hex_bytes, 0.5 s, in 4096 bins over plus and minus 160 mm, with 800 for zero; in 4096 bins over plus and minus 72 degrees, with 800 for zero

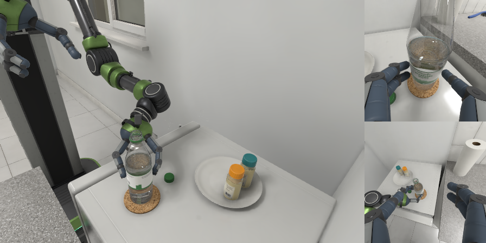R -248 122 401, 69 61 -38, -47 0 -88, 88, tips 0 -53 146, 12 52 147, -12 52 147. L -94 409 399, 19 50 -84, -98 1 -22, 63, tips 0 42 145, 12 -39 147, -12 -38 147. Camera 495, 2 53 84, 100 -5 0

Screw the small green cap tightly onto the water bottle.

8007FF8008008008004E180080080080080080080080080073E77260B89276D6FA61D8008398008007B87FF8007AB7FF
